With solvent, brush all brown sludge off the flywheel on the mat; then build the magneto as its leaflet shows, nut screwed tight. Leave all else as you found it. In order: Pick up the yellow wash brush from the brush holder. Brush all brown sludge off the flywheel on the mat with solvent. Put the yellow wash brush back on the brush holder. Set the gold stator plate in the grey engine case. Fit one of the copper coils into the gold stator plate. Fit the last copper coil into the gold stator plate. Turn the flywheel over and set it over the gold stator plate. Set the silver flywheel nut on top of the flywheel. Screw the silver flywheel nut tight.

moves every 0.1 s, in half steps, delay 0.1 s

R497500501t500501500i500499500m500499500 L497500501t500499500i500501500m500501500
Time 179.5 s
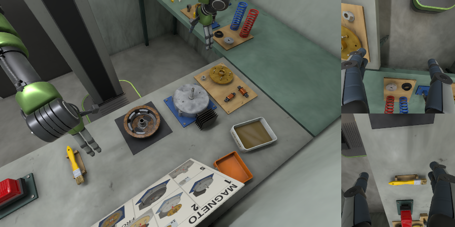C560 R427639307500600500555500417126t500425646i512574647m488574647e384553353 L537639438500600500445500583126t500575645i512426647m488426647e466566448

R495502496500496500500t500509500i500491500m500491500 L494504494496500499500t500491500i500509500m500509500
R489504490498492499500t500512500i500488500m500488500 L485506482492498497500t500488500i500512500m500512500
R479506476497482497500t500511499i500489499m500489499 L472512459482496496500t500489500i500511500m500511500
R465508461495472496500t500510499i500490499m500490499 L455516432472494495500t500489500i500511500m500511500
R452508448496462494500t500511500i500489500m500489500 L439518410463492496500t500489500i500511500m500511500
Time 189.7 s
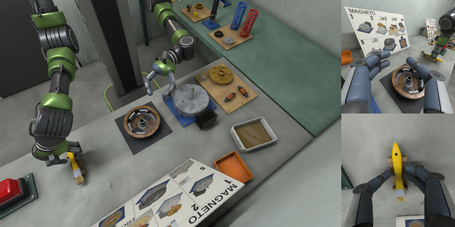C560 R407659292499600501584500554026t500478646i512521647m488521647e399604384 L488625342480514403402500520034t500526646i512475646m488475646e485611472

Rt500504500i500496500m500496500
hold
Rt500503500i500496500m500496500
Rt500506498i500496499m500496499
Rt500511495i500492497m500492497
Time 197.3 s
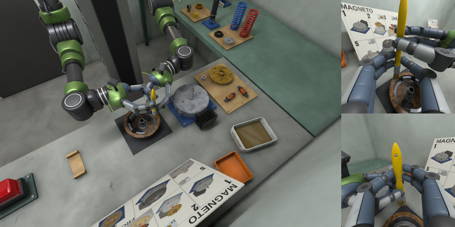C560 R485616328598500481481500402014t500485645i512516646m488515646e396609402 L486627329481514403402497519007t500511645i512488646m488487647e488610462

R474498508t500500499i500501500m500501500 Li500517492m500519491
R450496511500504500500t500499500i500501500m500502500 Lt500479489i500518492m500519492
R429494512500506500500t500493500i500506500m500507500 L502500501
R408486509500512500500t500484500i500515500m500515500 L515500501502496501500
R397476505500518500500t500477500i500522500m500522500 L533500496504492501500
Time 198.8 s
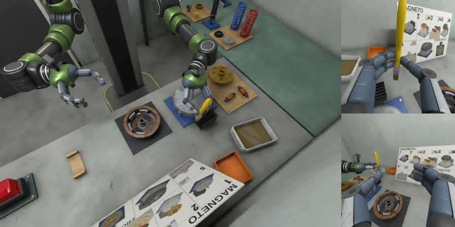C560 R439603327585500447447500415065t500458645i512541646m488541646e390611427 L528626323515527405402494482005t500510645i512488646m488487647e495607455

R494500500 L644524485518462504500
L646530486518462504500
L645534488518462502500
L644536487520464503500
L640532490520464503500
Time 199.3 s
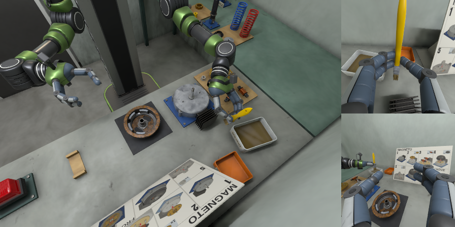C560 R437602326584500445445500416065t500458645i512541646m488541646e390611428 L557631320537539416409495458005t500510645i512488646m488487647e505603446

L632528491518468502500
L609522495516472503500
L581516498512480502500t500480490m500520491
L547508499
L523504501
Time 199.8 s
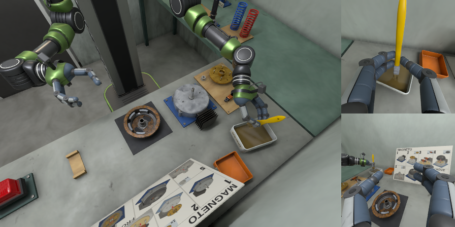C560 R437602326583500445445500417065t500458645i512541646m488541646e390611428 L582637319552549430420499440005t500510645i512488646m488487647e515594436

L508500503502496501500
hold
hold
L497500501
L497502501
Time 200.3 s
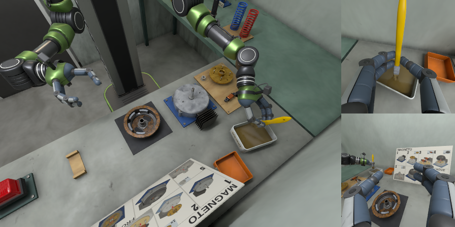C560 R437602326584500445445500416065t500458645i512541646m488541646e390611428 L585637319554550432422500438005t500510645i512488646m488487646e517593434

L499510502
L501522503
L503542503
L503558503
L501566503
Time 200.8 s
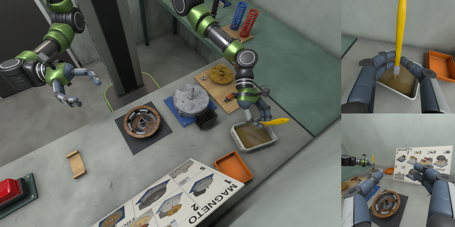C560 R437602326584500445445500416065t500458645i512541646m488541646e390611428 L585641319554550432422500437005t500510645i512488646m488487646e517592434

L501564503
L499552502
L499538502
L499522502
L499510502
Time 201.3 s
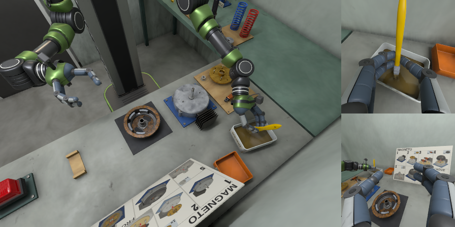C560 R437602326584500445445500416065t500458645i512541646m488541646e390611428 L586651319554550432422500437005t500510645i512488646m488487646e521587430

L499492502
L499474502
L494448500500502500500
L485428499500504500500
L461424495498512499500
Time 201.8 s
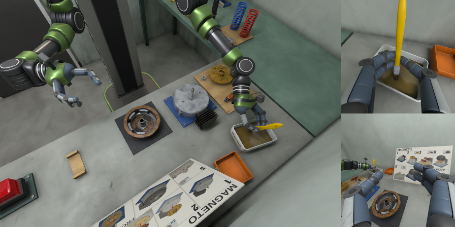C560 R437602326584500445445500416065t500458645i512541646m488541646e390611428 L585648319554550432422500438005t500510645i512488646m488487646e520588431

L435434493498522499500
L405450489498532499500t500481491i500519491
L384464486498538499500
L368474483500542500500
L362478485501544498500
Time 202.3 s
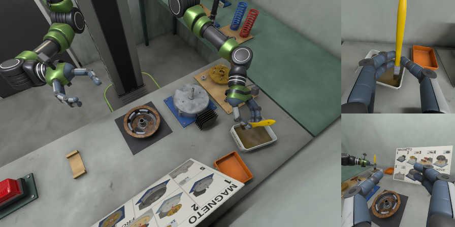C560 R437602326584500445445500416065t500458645i512541646m488541646e390611428 L570636316542550424412500452006t500510645i512488646m488488646e514595436

L361478487501546498500
L360482489501546498500
L361486493500546500500
L360492497502546501500
L360496503502546501500
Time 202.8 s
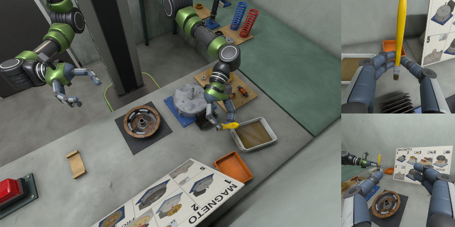C560 R437602326584500445445500416065t500458645i512541646m488541646e390611428 L543633313518550415402501480006t500511645i512488646m488488646e507598438

L360498510504546499500
L360504516506546500500
L361508519506544500500
L360510521506544500500
L360510521506544500500
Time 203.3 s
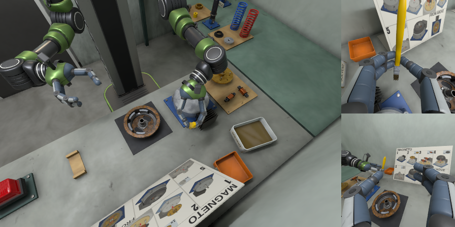C560 R437602326584500445445500416065t500458645i512541646m488541646e390611428 L515633315492553415401501510006t500511645i512488646m488488646e501600439

L361510523507544498500
L368510523507544498500
L387518521506538500500
L410526516504530499500
L442530510
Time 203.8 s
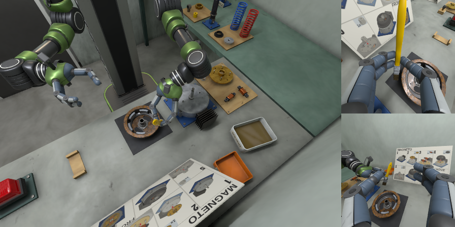C560 R437602326584500445445500416065t500458645i512541646m488541646e390611428 L489635319470557423407501537006t500511645i512488646m488488646e496600437

L468530506502510501500
L486520504
L497512503
hold
hold
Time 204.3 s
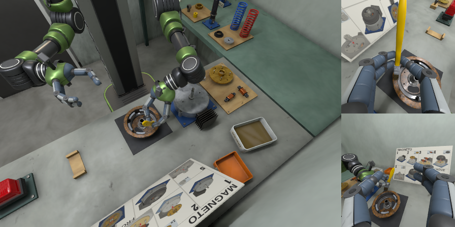C560 R437602326584500445445500416065t500458645i512541646m488541646e390611428 L483640319465557426410500543006t500511645i512488646m488488646e495600436

hold
L502508501
L503514499
L504520499
L502522494
L484518478
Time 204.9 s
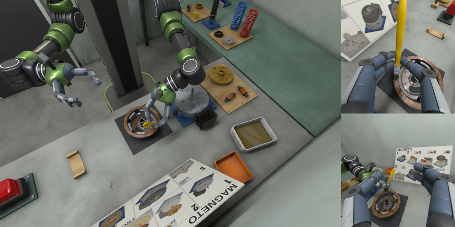C560 R437602326584500445445500416065t500458645i512541646m488541646e390611428 L484642319465557426410500543006t500511645i512488646m488488646e495600435

L462510458
L438504452
L422504455
L410504472
L406504492
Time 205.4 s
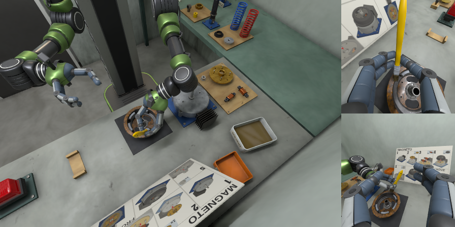C560 R437602326583500445445500417065t500458645i512541646m488541646e390611428 L475643311465557426410500543006t500511645i512488646m488488646e494596429

L404502514
L409504533
L419504553
L430504569t500481491m500520490
L447504583
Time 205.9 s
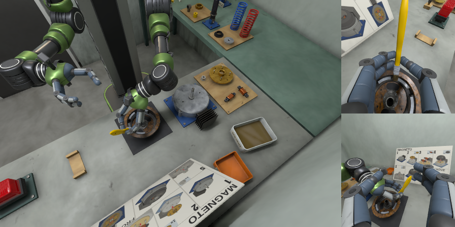C560 R437602326584500445445500416065t500458645i512541646m488541646e390611428 L458643315465558426410501543006t500511645i512489646m488488646e487599432

L462504593
L484506598
L505506599
L527506596
L546506589
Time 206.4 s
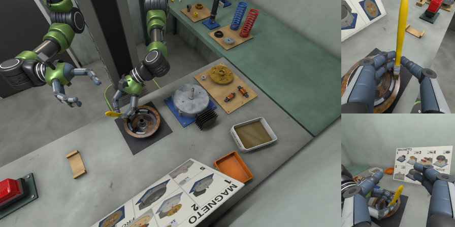C560 R437602326584500445445500416065t500458645i512541646m488541646e390611428 L453643332465557426410501543006t500511645i512489646m488488646e484607450

L565506577
L576506562
L589508543
L595508524
L596508503
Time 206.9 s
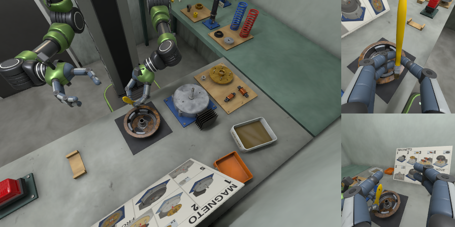C560 R437602326584500445445500416065t500458645i512541646m488541646e390611428 L465643344465557426410500543006t500511645i512489646m488488646e485610462

L594508483
L587506462
L578504444m500518492
L564504429
L547502417
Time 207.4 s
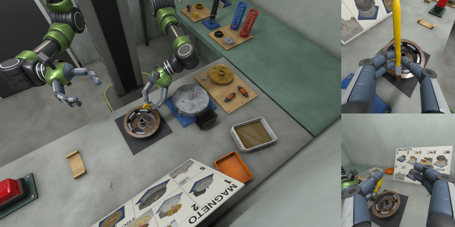C560 R437602326584500445445500416065t500458645i512541646m488541646e390611428 L482643339465557426410500543006t500511645i512488646m488490645e490608456

L526502410i500520490m500516493
L504502406
L482502410
L462502413
L445502427
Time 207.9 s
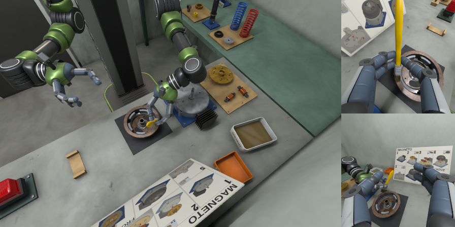C560 R437602326583500445445500417065t500458645i512541646m488541646e390611428 L485643321465558426410500543006t500512645i512489646m488489645e495601438

L428502438
L417502457
L410502474
L404504497
L404502516
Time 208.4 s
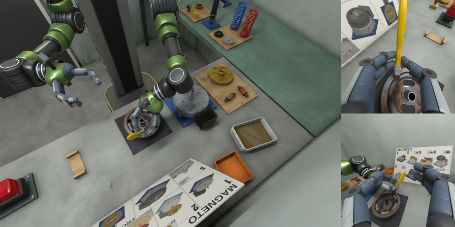C560 R437602326583500445445500417065t500458645i512541646m488541646e390611428 L471643311465558426410500543006t500512645i512489646m488489645e492596428

L411504538
L420504557
L433504573
L448504586
L468504595
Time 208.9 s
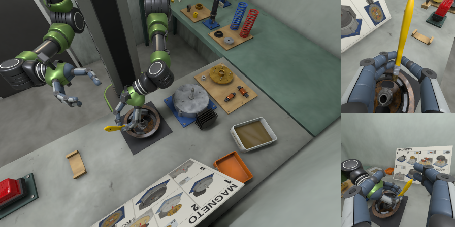C560 R437602326584500445445500416065t500458645i512541646m488541646e390611428 L455643318465558426410501543006t500512645i512490645m488488646e485601436

L488504599
L511506601
L526506593
L525506570
L518506542
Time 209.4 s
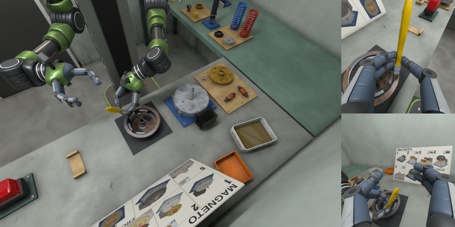C560 R437602326584500445445500416065t500458645i512541646m488541646e390611428 L454643336465557426410500543006t500512645i512490645m488488646e484608454

hold
hold
Lt500479490i500517492m500518492
hold
L508508509
L526508523
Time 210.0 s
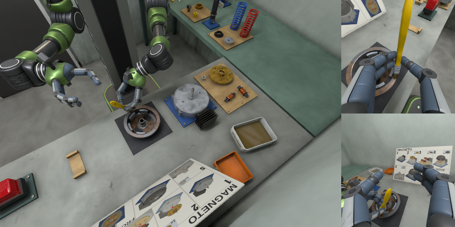C560 R437602326584500445445500416065t500458645i512541646m488541646e390611428 L456643338465557425410500543006t500512645i512490645m488488646e484609458

L551508538
L574508544
L587506538
L595506519
L597506501
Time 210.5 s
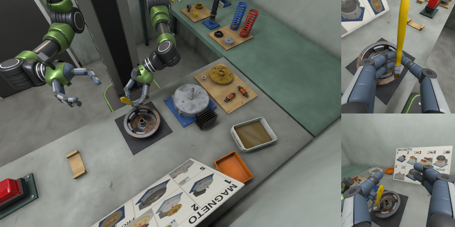C560 R437602327584500445445500416065t500458645i512541646m488541646e390611428 L464643344465557426410500543006t500512646i512490646m488489646e485610462

L594506479
L587506460
L574504443i500519490m500515493
L560504427
L543502415
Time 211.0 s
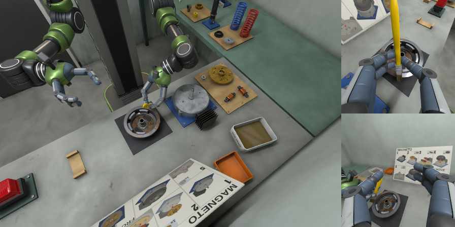C560 R437602326584500445445500416065t500458645i512541646m488541646e390611428 L481643340464557426410500543006t500512645i512488646m488490645e490608455

L524502409
L501502408
L481502411
L460502417
L445502427
